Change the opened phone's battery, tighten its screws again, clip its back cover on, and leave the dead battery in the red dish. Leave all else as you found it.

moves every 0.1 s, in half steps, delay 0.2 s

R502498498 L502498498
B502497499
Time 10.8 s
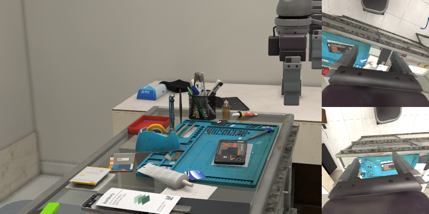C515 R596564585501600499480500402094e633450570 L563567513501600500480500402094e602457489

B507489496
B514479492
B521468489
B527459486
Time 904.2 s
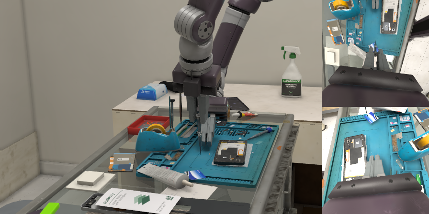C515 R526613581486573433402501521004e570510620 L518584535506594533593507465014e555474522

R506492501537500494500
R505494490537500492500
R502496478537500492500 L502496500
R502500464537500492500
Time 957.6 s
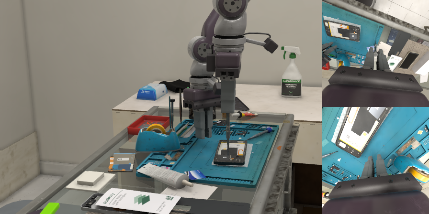C515 R525611588501600493428496431012e570503604 L534578532499600501480500402014e567459532

R503496488502406504500
R505496490502406504500
R503498490500404504500
R503498488500406504500
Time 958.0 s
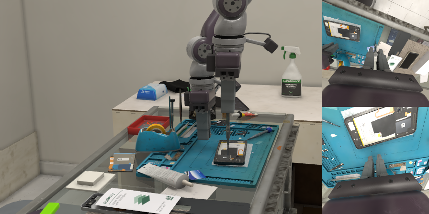C515 R525611585503600495488495401012e571505601 L534578532499600501480500402014e567459532

R503498488500406502500
R505496488500406502500
R503496490498406502500
R505498490498406502500
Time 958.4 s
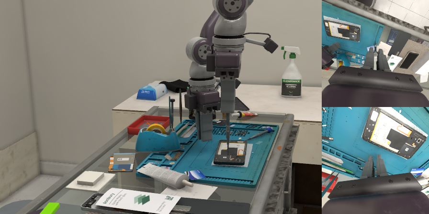C515 R525611582504600496553495416012e571506599 L534578532499600501480500402014e567459532

R503498488498404502500
R503498488498406502500
R503498490498408500500
R503498490498412500500
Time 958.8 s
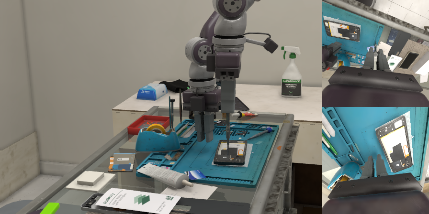C515 R525611580505600497595494469012e571507598 L534578532499600501480500402014e567459532

R505496492498422500500
R505498494498442502500
R502498496500462502500
R502498498500482500500
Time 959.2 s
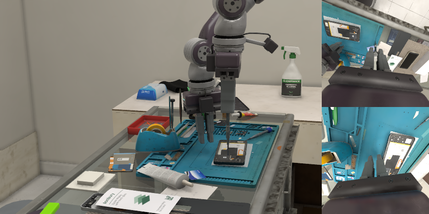C515 R525611578506600499597494524012e572509596 L534578532499600501480500402014e567459532

hold
hold
hold
hold
R504500500498484500500
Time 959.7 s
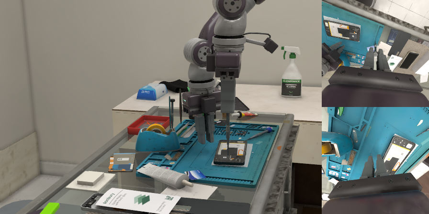C515 R525611578507600499595494531012e572509596 L534578532499600501480500402014e567459532

R504504500498466502500
R504508502496442502500
R502510502496422502500
R502512502496412502500
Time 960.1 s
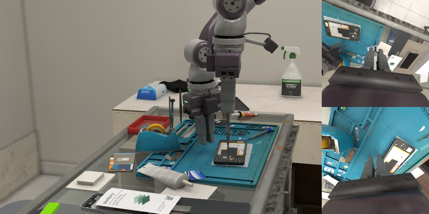C515 R526612578506600499585495553012e572510596 L534578532499600501480500402014e567459532

R504512500496412502500
R504512500496416500500
R502510500496426500500
R502506502496446502500
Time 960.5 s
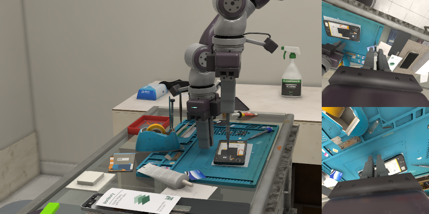C515 R526615578507600500538498593012e572513596 L534578532499600501480500402014e567459532

R504504502496464502500
R504502502498482500500
hold
R502498500
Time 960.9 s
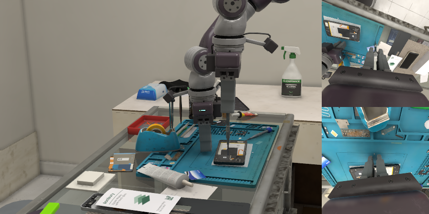C515 R526616578507600499509500600012e572514596 L534578532499600501480500402014e567459532

hold
hold
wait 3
R504500502500496502500
R504500502500492502500
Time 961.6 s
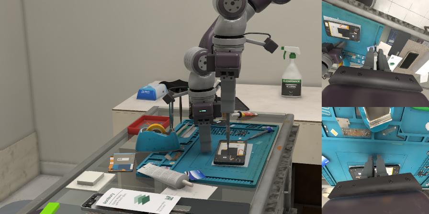C515 R525616578507600499509500600012e572514596 L534578532499600501480500402014e567459532

R504502502500492500500
R504502502500492500500
R504502502
R504502502
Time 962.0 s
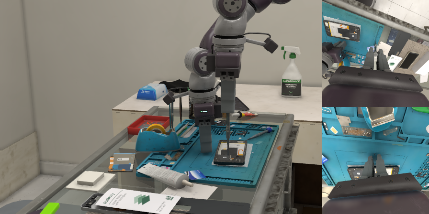C515 R526617578506600500504500600012e572514596 L534578532499600501480500402014e567459532

hold
R502500502
hold
hold
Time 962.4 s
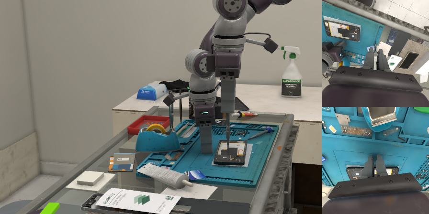C515 R526618578506600500503500600012e572515596 L534578532499600501480500402014e567459532

hold
R504500500
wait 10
R504500500500500500494
hold
hold
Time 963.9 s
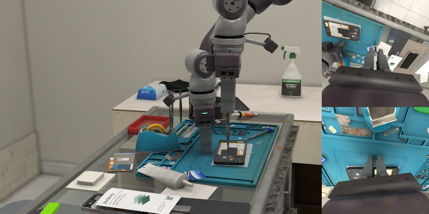C515 R526618578506600500503500600003e572515596 L534578532499600501480500402014e567459532

hold
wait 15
R502498502
hold
hold
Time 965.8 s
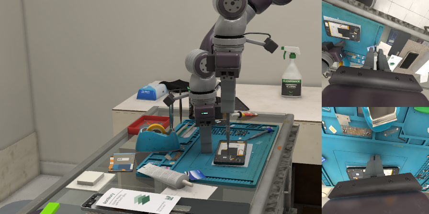C515 R526618578506600500503500600003e572515596 L534578532499600501480500402014e567459532

hold
hold
hold
hold
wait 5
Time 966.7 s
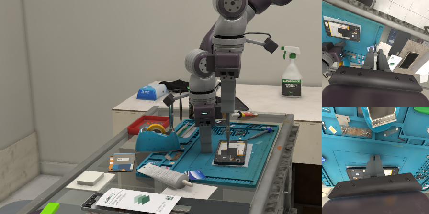C515 R526618578506600500503500600003e572515596 L534578532499600501480500402014e567459532

hold
hold
R504498500500500500509
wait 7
R502498502500500500494
hold
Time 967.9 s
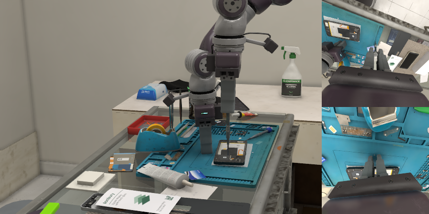C515 R526618578506600500503500600012e572515596 L534578532499600501480500402014e567459532

hold
R504498500
hold
hold
hold
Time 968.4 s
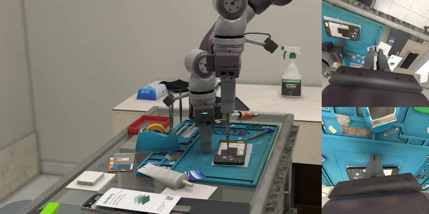C515 R526618578506600500503500600002e572515596 L534578532499600501480500402014e567459532

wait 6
R502496502
R502494502
hold
R504494500
R504494500
R504492500
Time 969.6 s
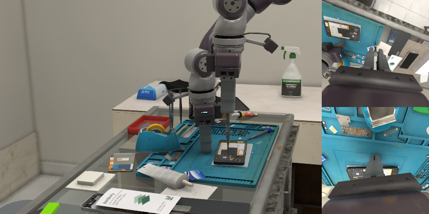C515 R526617578506600500503500600002e572514596 L534578532499600501480500402014e567459532

R504492502
R502490502
R502492502
R502494500
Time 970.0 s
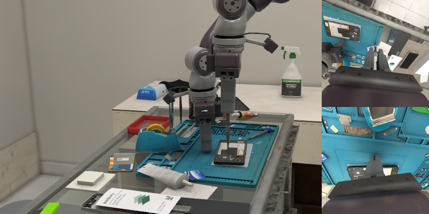C515 R526616578506600500503500600002e572513596 L534578532499600501480500402014e567459532

hold
hold
hold
hold
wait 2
